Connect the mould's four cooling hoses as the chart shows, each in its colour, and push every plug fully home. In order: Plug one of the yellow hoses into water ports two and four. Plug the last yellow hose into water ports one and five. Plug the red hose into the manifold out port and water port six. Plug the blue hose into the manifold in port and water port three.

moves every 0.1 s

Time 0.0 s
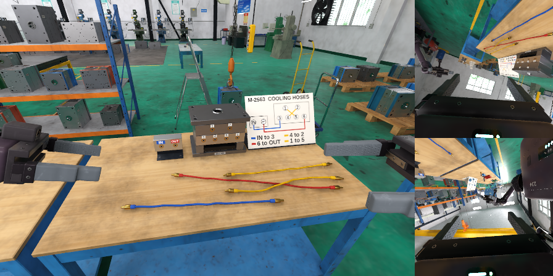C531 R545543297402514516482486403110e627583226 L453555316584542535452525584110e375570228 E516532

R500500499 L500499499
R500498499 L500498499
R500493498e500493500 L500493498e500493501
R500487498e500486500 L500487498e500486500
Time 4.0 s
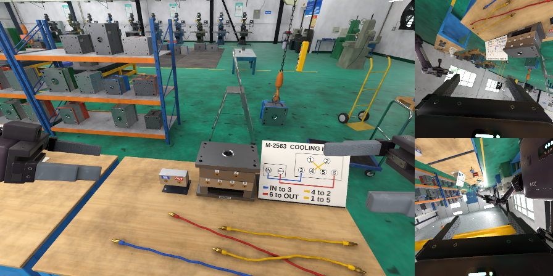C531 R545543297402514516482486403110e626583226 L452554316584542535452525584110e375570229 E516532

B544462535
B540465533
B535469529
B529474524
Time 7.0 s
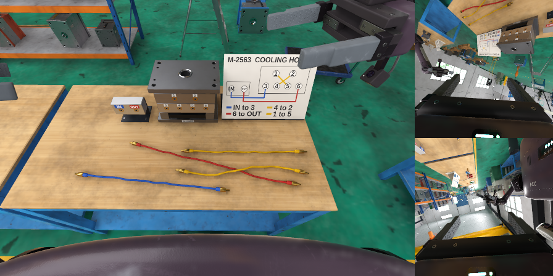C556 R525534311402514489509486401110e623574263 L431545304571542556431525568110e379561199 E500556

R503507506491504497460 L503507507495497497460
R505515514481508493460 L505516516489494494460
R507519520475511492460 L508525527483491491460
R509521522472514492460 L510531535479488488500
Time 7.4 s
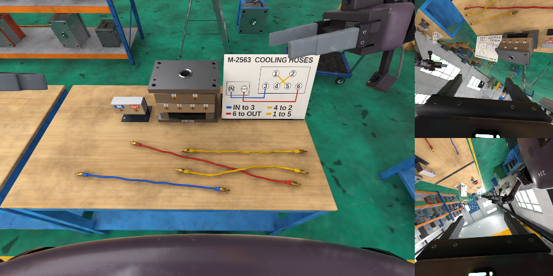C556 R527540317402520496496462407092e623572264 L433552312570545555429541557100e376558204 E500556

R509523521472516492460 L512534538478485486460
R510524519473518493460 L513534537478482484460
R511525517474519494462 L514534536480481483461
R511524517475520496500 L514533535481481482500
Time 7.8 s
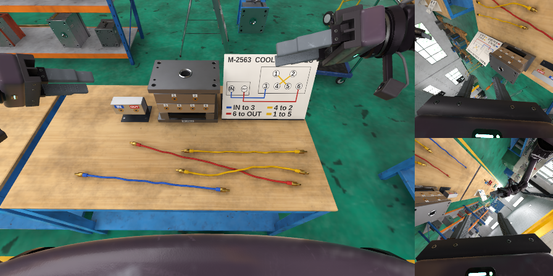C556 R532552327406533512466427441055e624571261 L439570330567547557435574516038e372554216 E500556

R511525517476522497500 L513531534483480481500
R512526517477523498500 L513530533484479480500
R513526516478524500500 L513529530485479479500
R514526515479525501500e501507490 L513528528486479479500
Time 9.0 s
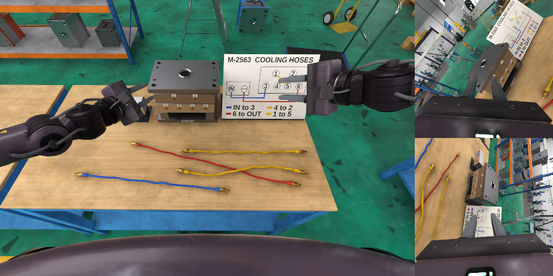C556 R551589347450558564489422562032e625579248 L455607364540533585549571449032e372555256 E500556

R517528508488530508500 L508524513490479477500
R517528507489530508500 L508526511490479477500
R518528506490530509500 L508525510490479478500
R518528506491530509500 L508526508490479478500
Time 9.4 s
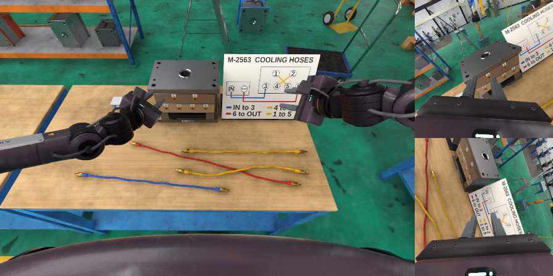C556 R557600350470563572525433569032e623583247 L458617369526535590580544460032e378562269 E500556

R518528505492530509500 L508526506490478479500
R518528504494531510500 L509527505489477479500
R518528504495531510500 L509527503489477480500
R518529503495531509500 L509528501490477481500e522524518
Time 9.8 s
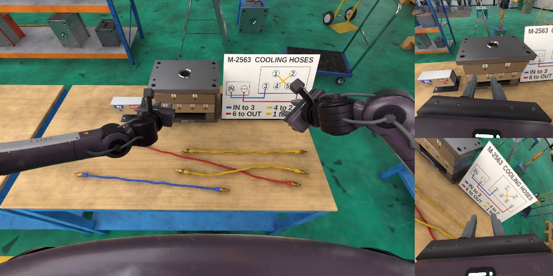C556 R566615353498569573569448551032e619590250 L462631372505546588599506491032e386571278 E500556

R518528502496531509500 L509528499490476481500e524529514
R517528502497532510500 L509528498489475482500e527537508
R517528501497532510500 L509528496489474484500
R517528500498531509500 L510529494489473485500
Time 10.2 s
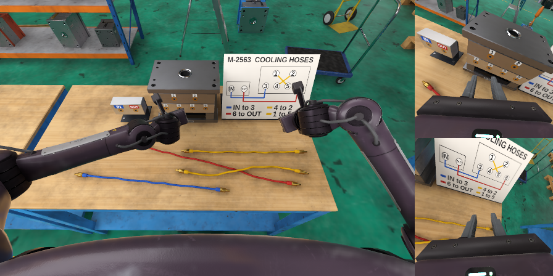C556 R574628354521574564592463513032e609601254 L467644372486561578593481531032e398587282 E500556

R517528500499532508500 L511529492489473486500
R517529500500532509500 L512529490489472488500
R517529499501532508500 L512528488489471490500
R517528498501532508500 L513527485489471493500
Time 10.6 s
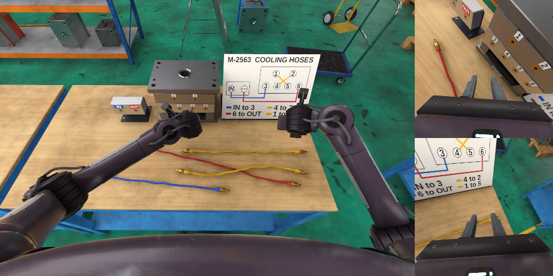C556 R582641355540578549591475466032e599609255 L472657367468577555566476571032e417606279 E500556

R516528498502532508500 L514525483488470496500
R516528498503532507500 L515524482488470497500
R516528498503532506500 L517524480488471496500
R515528497504532506500 L517523479488472496500
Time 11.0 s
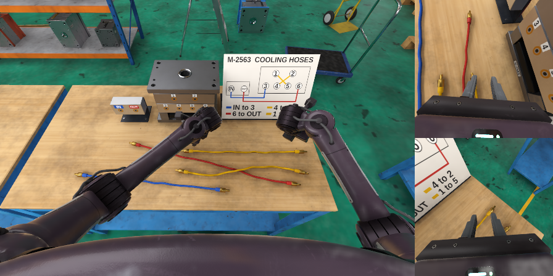C556 R589655354550581529565486425032e594612257 L479669359455587521526490596032e440611280 E500556

R515527496504531505500 L516520480489475496500
R514527497504531505500 L514516484492480495500
R513528497505532505500 L508509490496488496500
R513527497505531504500 L502502496
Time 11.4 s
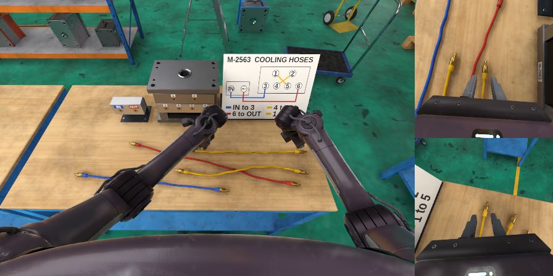C556 R596668353553584508522495403032e589612262 L484675353458591500500500600032e454609281 E500556

R511522497504526503500
R507517497504520502500 L499499499500500500500
R504510498503512501500
hold
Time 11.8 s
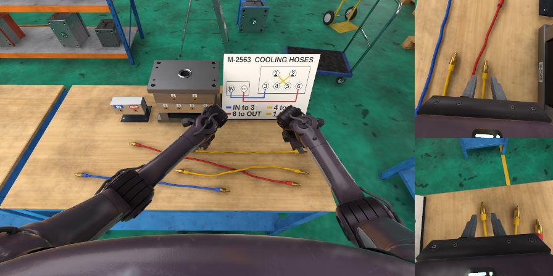C556 R600675353552586498496500400032e586612266 L484675353458591500500500600032e455609281 E500556

R500499499500501500500
R499499498500500500500
L498499499
hold
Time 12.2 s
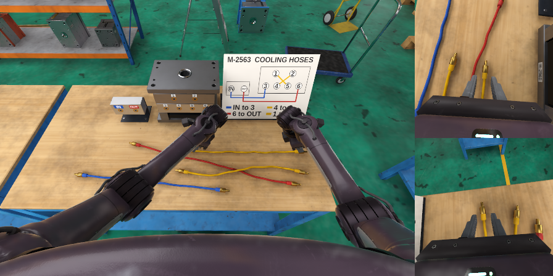C556 R600675353551586498495500400032e586612266 L484675353458591500500500600032e455609281 E500556

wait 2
R499498498 L498499498
R499497498 L498498498
hold
L499499498
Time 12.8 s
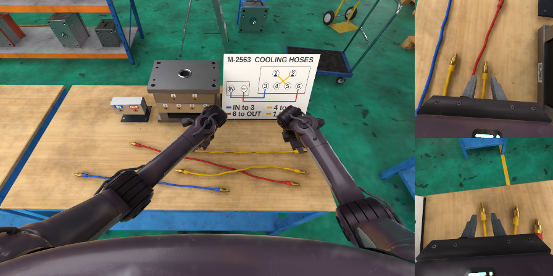C556 R600674352551586498496500400032e586612266 L484674353458591500500500600032e454609281 E500556

hold
hold
R504507499500499500500 L493508500500501500494
R509516499500497500500 L488516500
R510520500e504493509 L487520500
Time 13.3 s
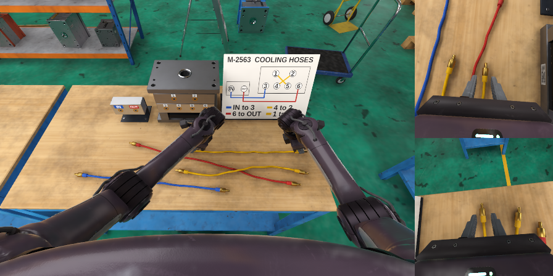C556 R602678353551586499498500400032e587612266 L482678354457590500501500600032e453610280 E500556

R508520500500498500500 L489521500500501500504
R505517500 L493518499
R502513499 L496513499
R500506499 L498507499
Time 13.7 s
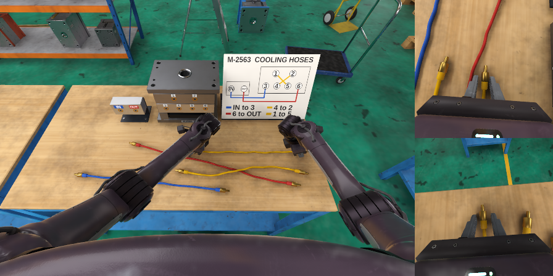C556 R604686353552586499499499400032e588610269 L479686354457590500502500600026e454609280 E500556

R499502498 L498502498
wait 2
L499500499
hold
R499500498500500500468 L499500499500500499474
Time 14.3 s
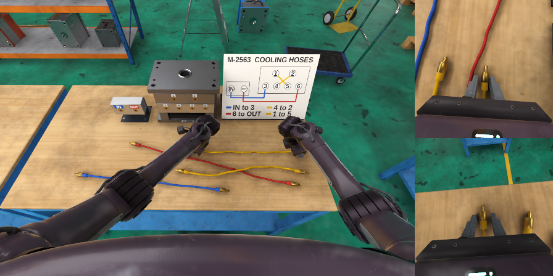C556 R605687353552586500499500400032e588610269 L478687354457590501502500600026e455609281 E500556

hold
hold
hold
hold
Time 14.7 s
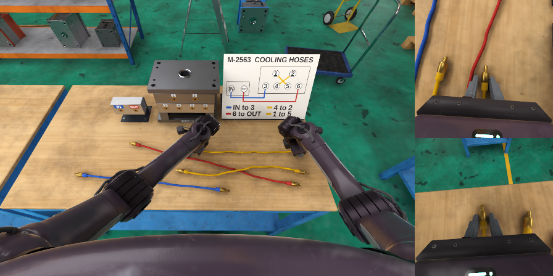C556 R605687353552586500499500400017e588610269 L479687354458591501502500600019e454610281 E500556

hold
R499499499 L499498499
R498494499 L502489498
R496486499 L505477498500501500500
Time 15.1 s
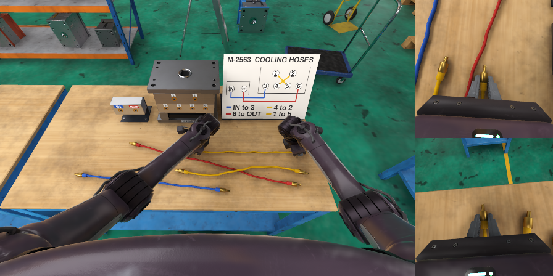C556 R605687353552586500499500400017e588610269 L479686354458591500502500600017e454610280 E500556

R492476498500499500500 L505464500500508501500
R488469498500498500500 L502456502500515501500
R484466499500496500500 L497458504500520500500
R480465500500493500500 L492465506500524500500
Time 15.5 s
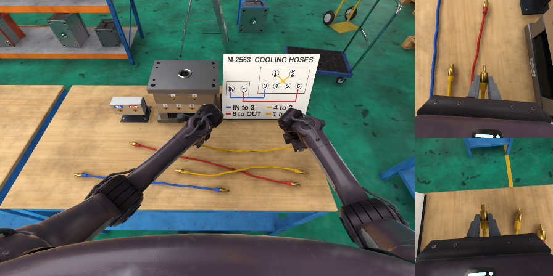C556 R600674353551586502503500400017e588612265 L480668355458590510522500597017e446612278 E500556

R476464501500489499500 L490472507500526500500
R473465502499487499500 L491476508500526500500
R472466503499486500500 L492481507500525500500
R470468503500485500500 L491484507500525500500
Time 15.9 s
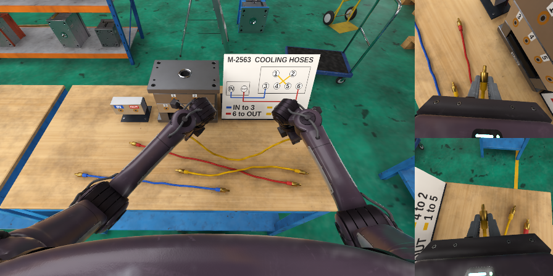C556 R589659354550586511522500403017e585614262 L477658359466590525559500581017e438614275 E500556

R467471502500483500500 L491488507500526500500
R463475503500482500500 L491491507500526500500
R462481503500482500500e485503506 L491494507500525500500e494502495
R461485503500482500500 L492497507500526500500
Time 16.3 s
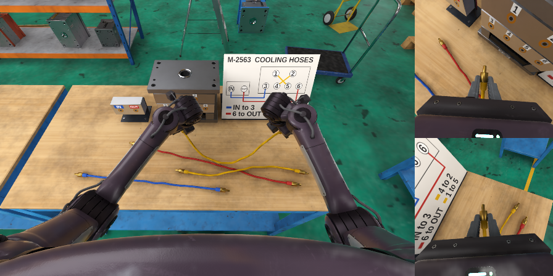C556 R575649356546586523545500411017e580617262 L474654362476590536583500556017e433616271 E500556

R461489504500482500500 L491500507499526500500
R461492503500481500500 L492501508499525499500
R462495503500481500500 L493505513500525499500
R462497502500482500500 L493510517500523500500
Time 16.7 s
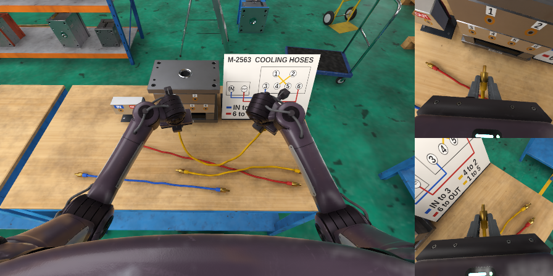C556 R558645358538586535568500427017e576617264 L471654366492591541598500519017e431616269 E500556

R465499502500483501500 L495516523500515500500
R470500502500485501500 L498520528500506500500
R479499501500490500500 L500514525501502500500
R487499500500494500500 L500505519
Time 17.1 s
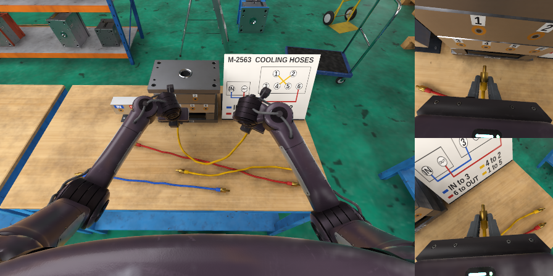C556 R543644359528586543584499446017e574617265 L469663378500591542600500499017e429611277 E500556

R493499499500496500500 L500500510
R497499498 L500498503
hold
hold
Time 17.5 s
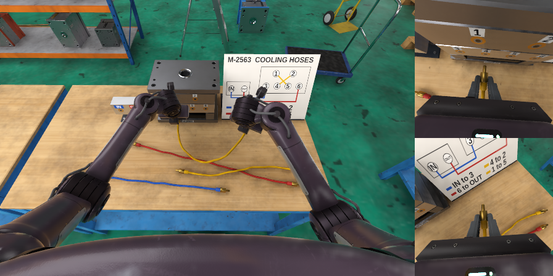C556 R541644359526586544586499450017e574617266 L469663382500591542600500499017e430609280 E500556

hold
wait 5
L501499498
R501499498
hold
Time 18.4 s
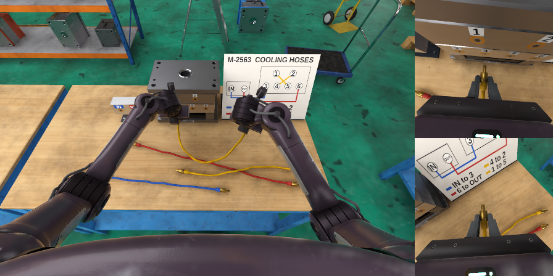C556 R541645359526586544586499449017e574617265 L469663381500591542600500499017e430609280 E500556

hold
R500499499 L500499499
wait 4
L500499500
L500499502
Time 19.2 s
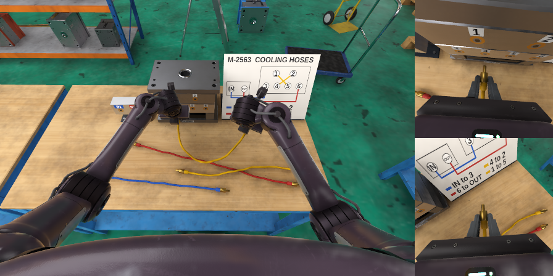C556 R541645359526586544586499449017e574617265 L469663382500591542600500499017e430609280 E500556

L500499503
L499499504
L499498504
L499498504
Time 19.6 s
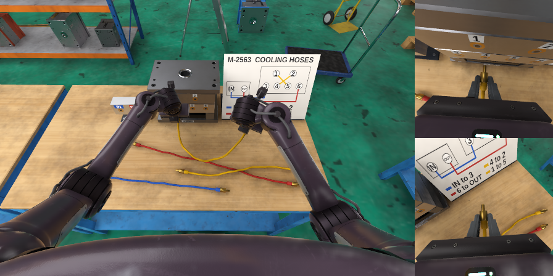C556 R541645359526586544586499449017e574617265 L469663384500591542600500499017e431608282 E500556

L499499503
L500499503
L500499504
L499499504
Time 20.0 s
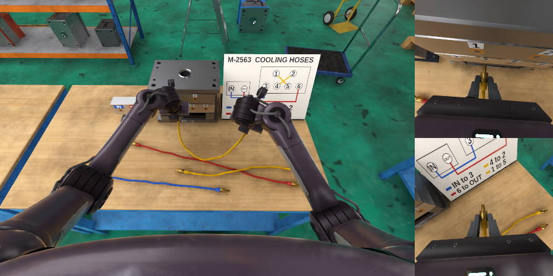C556 R541645359526586544586499449017e574617265 L469663386500591542600500499017e431607283 E500556

L499499504500501500500
L500499504
L500498504500500500500
L500498504
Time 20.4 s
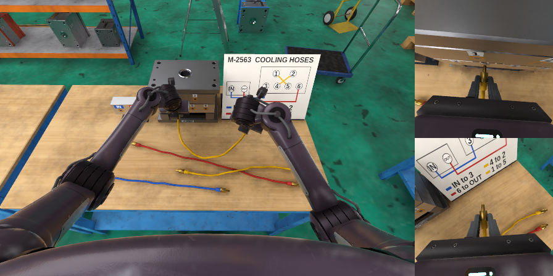C556 R541645359526586544586499449017e574617265 L469663388501591542600500499017e432605285 E500556

L500498504
L500499504
L500499505
L500499506
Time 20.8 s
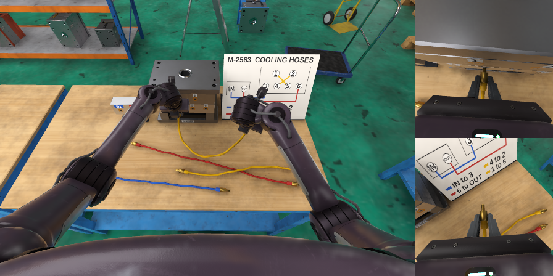C556 R541644359526586544586499449017e574617266 L469663391501591542600500499017e434604288 E500556

L500499507
L500499507
L500498508
L500498510
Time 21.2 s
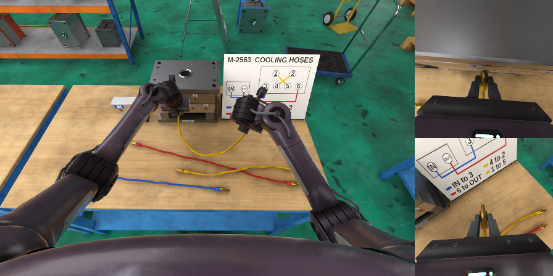C556 R541644360526586544586500449017e574617267 L469663393500591541600500498017e435602290 E500556

L500498512
L500498510
L500498511
L500498512
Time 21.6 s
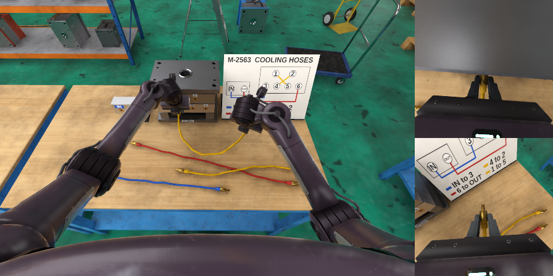C556 R541644360526586544586499449017e574617267 L469663395500592540600500498018e437600293 E500556

L500498512
L500500500500500500500
L500499500502500499500
hold
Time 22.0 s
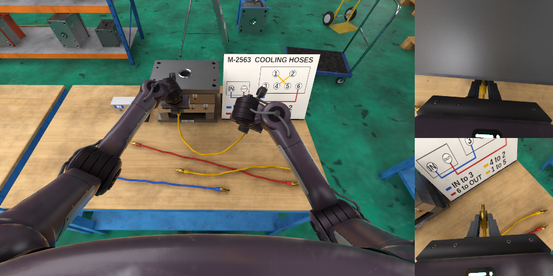C556 R541645360526586544586499449017e574617266 L469663395500592540600500499017e436600291 E500556

hold
hold
hold
L501498500502500500500
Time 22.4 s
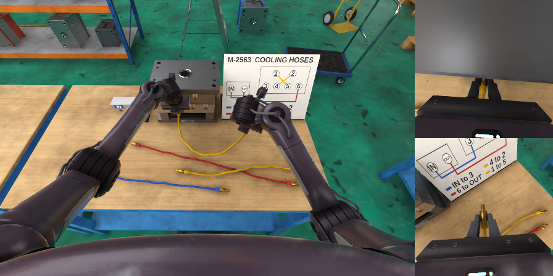C556 R541644359526586544586499449017e574617266 L469663395501591541600500499017e436600291 E500556

L501498499
hold
hold
L500498499501500500515
L500498499501500500511
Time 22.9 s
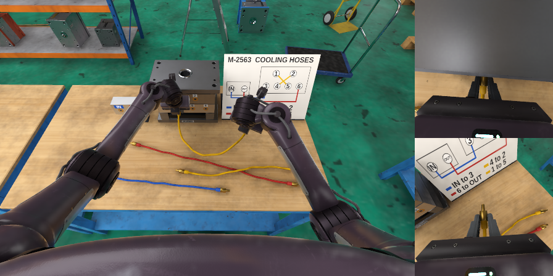C556 R541645359526586544586499449017e574617265 L469663394500591541600500499017e436601290 E500556

hold
hold
hold
hold
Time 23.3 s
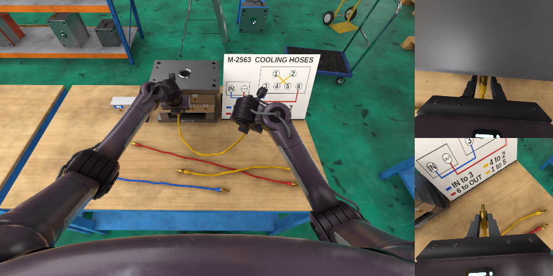C556 R541645359526586544586499449017e574617265 L469663394500591542600500499028e436601290 E500556

R498499500 L500497497
R486499502502496502500 L500489492
R472498505503492504500 L500482483
R455497507504487506500 L499480466
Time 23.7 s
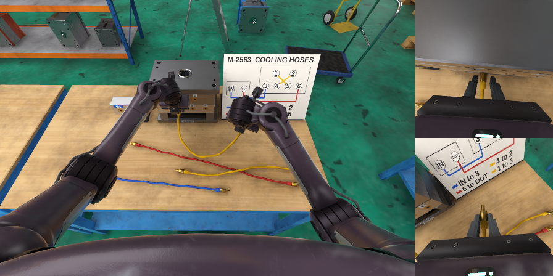C556 R535645360521585547589503455017e574616267 L469659391500591542600500499028e434604287 E500556

R441497510505483509500 L495483452
R434497511505481511500 L480488448500498500500
R432497512503480512500e489488524 L464493452500495500500
R434499514501481512500 L451497459500492500500
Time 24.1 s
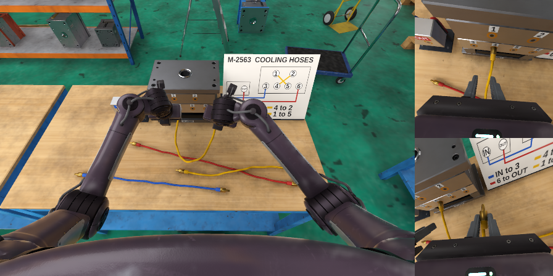C556 R511644365498584555596517477017e571612276 L463653373499590543600500501028e428616269 E500556

R440501517500483511500 L445499466501491500500e484511465
R457506525500488508500 L442499469501491500500
R477509532500493504500 L442499470501492500500
R491507530 L446499471501492501500
